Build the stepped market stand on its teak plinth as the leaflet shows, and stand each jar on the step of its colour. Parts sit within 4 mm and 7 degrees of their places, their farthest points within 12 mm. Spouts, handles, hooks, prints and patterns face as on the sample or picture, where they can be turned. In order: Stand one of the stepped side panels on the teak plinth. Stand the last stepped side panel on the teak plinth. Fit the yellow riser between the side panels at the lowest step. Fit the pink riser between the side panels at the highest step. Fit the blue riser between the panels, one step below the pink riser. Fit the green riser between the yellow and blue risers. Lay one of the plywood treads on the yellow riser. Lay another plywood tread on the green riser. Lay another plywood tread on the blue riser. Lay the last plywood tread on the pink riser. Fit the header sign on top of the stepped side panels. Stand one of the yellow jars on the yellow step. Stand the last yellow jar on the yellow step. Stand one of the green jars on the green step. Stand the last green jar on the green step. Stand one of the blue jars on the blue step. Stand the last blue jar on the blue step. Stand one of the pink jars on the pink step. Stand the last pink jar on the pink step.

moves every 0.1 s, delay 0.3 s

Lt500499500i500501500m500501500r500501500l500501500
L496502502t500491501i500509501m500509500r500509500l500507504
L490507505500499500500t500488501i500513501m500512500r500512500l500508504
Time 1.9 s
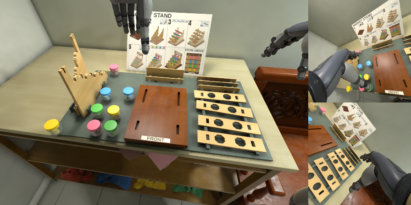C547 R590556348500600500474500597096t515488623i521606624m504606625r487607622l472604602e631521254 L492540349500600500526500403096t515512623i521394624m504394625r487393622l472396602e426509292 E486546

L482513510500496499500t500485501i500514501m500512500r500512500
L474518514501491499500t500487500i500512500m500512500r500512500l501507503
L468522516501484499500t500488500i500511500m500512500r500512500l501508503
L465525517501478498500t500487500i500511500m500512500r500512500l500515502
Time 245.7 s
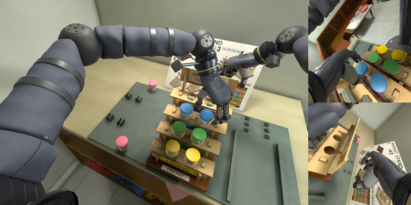C547 R572593371500600500420500560026t516519607i516575608m506543574r490540566l479539560e609552282 L545594335499600500441499581057t515489624i524417626m506417625r490460562l479461557e457540341 E522546

L464496494501500497500r500500502
L455503493502500496500e449498496
L451508493503501495500
L450512493503501495500
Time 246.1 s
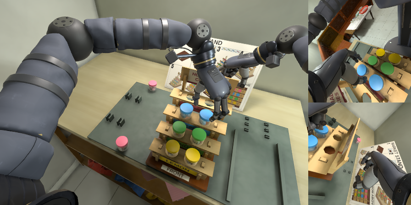C547 R572593371500600500420500560026t516519607i516575608m506543574r490540566l479539560e608552282 L537589333500600501441499581058t515490624i524416626m506417625r490460565l478462559e446538341 E522546

L451516494504501494500
L452519495504501494500
L452520495504501494500
L453522495504501494500
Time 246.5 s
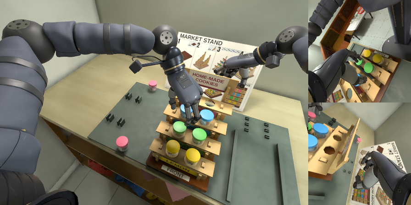C547 R572593371500600500420500560026t516519607i516575608m506543574r490540566l479539560e609552282 L514594330509599507442500582058t515490624i524416626m506417625r490460566l478462559e421540336 E522546

L454524495503501494500
L455525496503501495500
L456526497504501495500
L459527498503500496500
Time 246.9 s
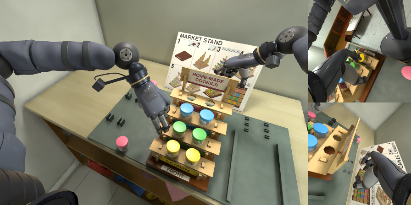C547 R572593371500600500420500560026t516519607i516575608m506543574r490540566l479539560e609552282 L497602328518598512443500582058t515490624i524416626m506417625r490460566l478462559e399548323 E522546

L463527498502500497500
L471524499
L479521500
L489517500
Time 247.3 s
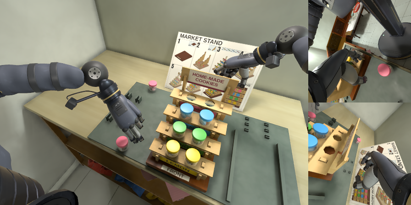C547 R572593371500600500420500560026t516519607i516575608m506543574r490540566l479539560e609552282 L479613327525595517444500583058t515490624i524416626m506417625r490460566l478462559e384553308 E522546

L495512500
L499506500
hold
hold
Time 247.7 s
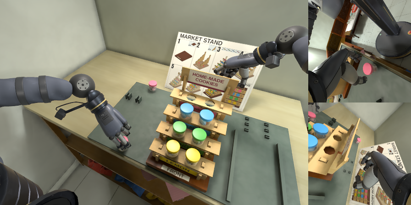C547 R572593371500600500420500560026t516519607i516575608m506543574r490540566l479539560e609552282 L471622327526595517444500583058t515490624i524416626m506417625r490460566l478462559e382555304 E522546

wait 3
L501499500
hold
hold
L499504500
L498508501
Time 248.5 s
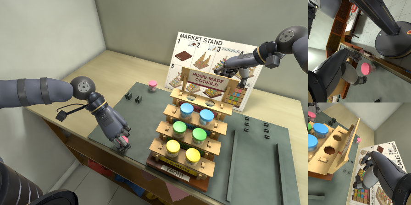C547 R572593371500600500420500560026t516519607i516575608m506543574r490540566l479539560e609552282 L471623327526595517444500583058t515490624i524416626m506417625r490460566l478462559e382555304 E522546

L499510501500501500500
L500510500
L500509500
L500507500
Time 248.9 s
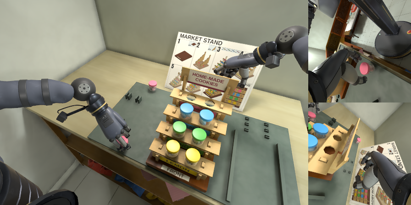C547 R572593371500600500420500560026t516519607i516575608m506543574r490540566l479539560e609552282 L471626327526595517445500583058t515490624i524416626m506417625r490460566l478462559e382555305 E522546

L500504499
hold
hold
hold
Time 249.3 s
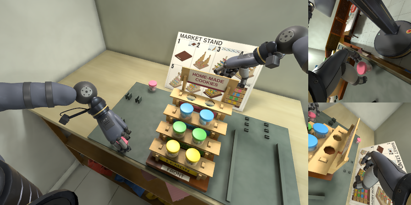C547 R572593371500600500420500560026t516519607i516575608m506543574r490540566l479539560e609552282 L470628327526595517445500583058t515490624i524416626m506417625r490460566l478462559e383556306 E522546

L500500500t500495500i500504500m500505500
L500501501501499500500
Lt500495500i500505500m500505500
Lt500496500i500505500m500505500
Lt500496500i500505500m500505500
Lt500496500i500506500m500505500
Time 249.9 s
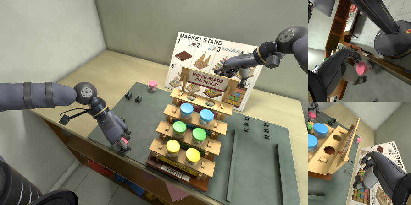C547 R572593371500600500420500560026t516519607i516575608m506543574r490540566l479539560e609552282 L470629327526595518444500583050t515486624i524420626m506421625r490460566l478462559e383556305 E522546

Lt500496500i500506500m500505500
Lt500501500i500506500m500501500
Lt501497499i500502499m500501499
Lt501491499i499503499m500503499r500499498l501499499
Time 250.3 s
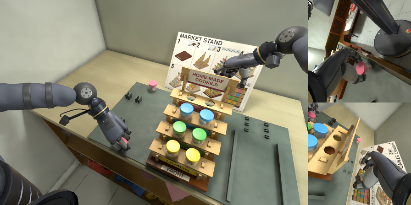C547 R572593371500600500420500560026t516519607i516575608m506543574r490540566l479539560e609552282 L470629327526595518444500583041t515483625i524426626m506427626r490460566l478462559e383556305 E522546

L500499500t501487499i499503499m500504499r500500497l501499497
L500493499t501489499i499505499r500500497
L501485500m500505499r500500497l501500497
L506476503r500500497
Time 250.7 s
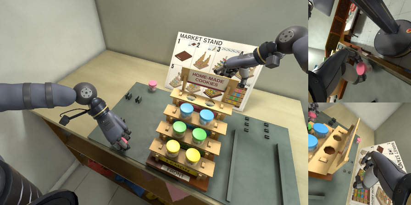C547 R572593371500600500420500560026t516519607i516575608m506543574r490540566l479539560e609552282 L470629327526595518444500583040t515482624i524427626m506427625r490460565l479461559e383556305 E522546

L513469506r500500497l500500498
Re501500500 L521464509t500490498r500500497l500500498e511491516
Re501500500 L528461512t500489498i499506499l500500498e517488522
L532461513r500499497l500499498e521488525
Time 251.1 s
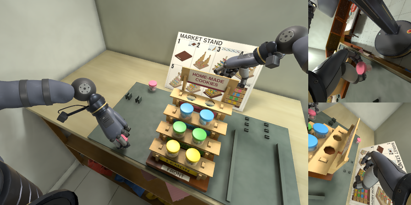C547 R572593371500600500420500560026t516519607i516575608m506543574r490540566l479539560e609552282 L472621328526595518444499583039t515481625i524427625m506427625r490460561l479461555e383554306 E522546

L534463513e525488527
L536464513500499500500e526487526
L538465512m500505498r499499499l500499499e530485526
L539468512e533483525
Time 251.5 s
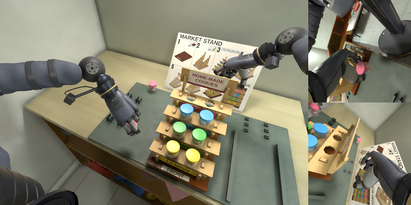C547 R572593371500600500420500560026t516519607i516575608m506543574r490540566l479539560e609553282 L486602334525595518444499583039t515481624i524427625m506427625r490459557l479460552e392549317 E522546

L541470512
L543472512500499500500r500498499l500499499
L545475512
L546477511
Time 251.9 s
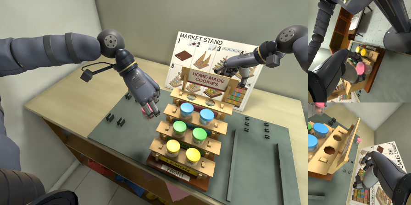C547 R572593371500600500420500560026t516519607i516575608m506543574r490540566l479539560e609552282 L503588340525595518443500582039t515481624i524427625m506427625r490458557l478459551e406542328 E522546

L547481509
L549485509
L550489508
L549496506
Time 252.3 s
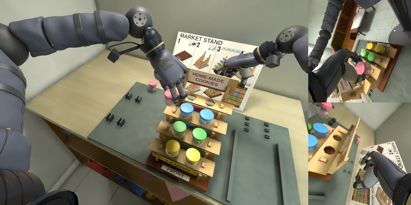C547 R572593371500600500420500560026t516519607i516575608m506543574r490540566l479539560e609552282 L523578345524595518443500582039t515481624i524427625m506427625r490457556l478458551e425536336 E522546

L545502505
L536510503
L526515502
L513516501
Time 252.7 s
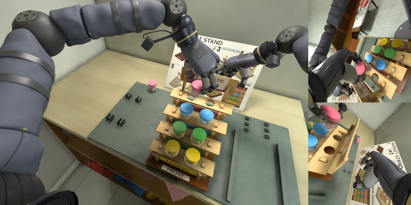C547 R572593371500600500420500560026t516519607i516575608m506543574r490540566l479539560e608552282 L543576348524595518443499582039t515481624i524427625m506427625r490457556l478458551e445534340 E522546

L504513500
L500508499
hold
L499500500
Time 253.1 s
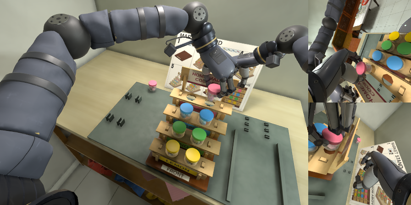C547 R572593371500600500420500560026t516519607i516575608m506543574r490540566l479539560e608552282 L551582348525595518443499582039t515481624i524427625m506427625r490457556l478458551e452537341 E522546

hold
hold
hold
hold
hold
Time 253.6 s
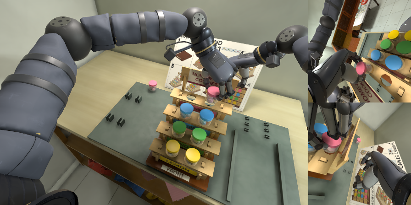C547 R572593371500600500420500560026t516519607i516575608m506543574r490540566l479539560e608552282 L551583348525595518443499582039t515481624i524427625m506427625r490457556l478458551e452538341 E522546

hold
L500501500
L500503501499500502500
L500504501
L501504500
L500504500500500501500
L500504500
L500505500
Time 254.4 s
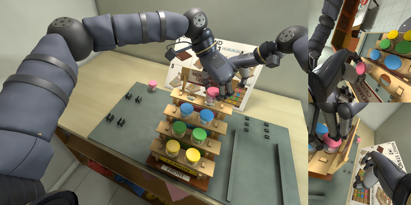C547 R572593371500600500420500560026t516519607i516575608m506543574r490540566l479539560e608552282 L551584349523596517443499582039t515481624i524427625m506427625r490457556l478458551e453538341 E522546

L500505500
L500505500
L500504500
L500503499
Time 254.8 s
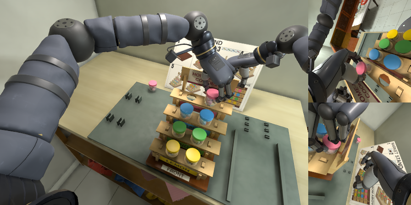C547 R572593371500600500420500560026t516519607i516575608m506543574r490540566l479539560e609552282 L551587349522596517443499582039t515481624i524427625m506427625r490457556l478458551e454539341 E522546

hold
hold
hold
Lt500495499i500503499m500502499
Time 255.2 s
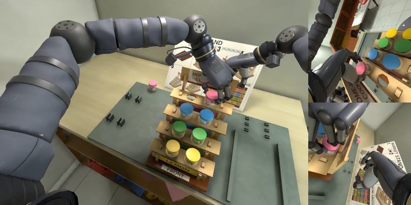C547 R572593371500600500420500560026t516519607i516575608m506543574r490540566l479539560e609552282 L551588348522596517443499582039t515481624i524427625m506427625r490457556l478458551e454540341 E522546

Lt499500500i500501500m500501500
Lt500501500i500498500m500499500
Lt500502500i500497500m500497500
Lt500503500i500496500m500496500
Lt501505500i500494500m500495500r500501502l500501501
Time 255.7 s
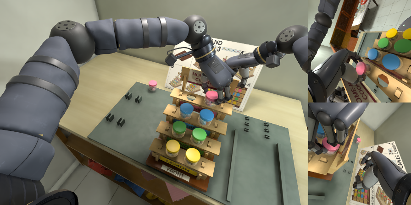C547 R572593371500600500420500560026t516519607i516575608m506543574r490540566l479539560e609552282 L551588348522596517443499582041t514483624i524426625m506427625r490457556l478458551e454540341 E522546

Lt501503500m500496500r500504504l501503503
Lt501500500i500499500m500498500r500501505l500502504
L500494500t500503500i500496500m500495500r500501503l501502504
L499487500r500500502l501500505
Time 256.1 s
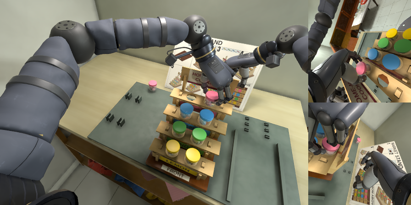C547 R572593371500600500420500560026t516519607i516575608m506543574r490540566l479539560e609552282 L551588349522596517443499582052t515487624i524420625m506421625r490459559l478460553e454540341 E522546

L497478500i500497500r500499504l501500504
L494470500500499500500r500499504
L486464503499496499500r500500502l500500502
L476462506499493499500r500501501
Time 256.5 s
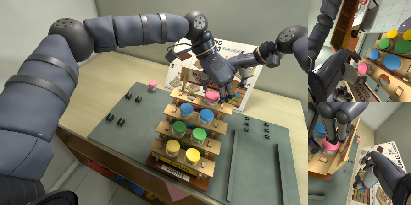C547 R572593371500600500420500560026t516519607i516575608m506543574r490540566l479539560e608552282 L550581349522596517442499582058t515490624i524417625m506416625r490459563l479461558e453537341 E522546

L469465512499491498500r500501501e468483494
L465472516499489498500
L463482522499488498500r500500501
L463491527499488498500r500500501
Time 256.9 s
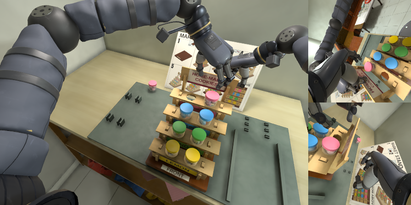C547 R572593371500600500420500560026t516519607i516575608m506543574r490540566l479539560e609553282 L539566352523596519434501575058t515490624i524417625m506416625r490460565l479461560e444530339 E522546

L466500531499487498500
L469507533499486499500
L472513533500486499500
L474517533500486499500
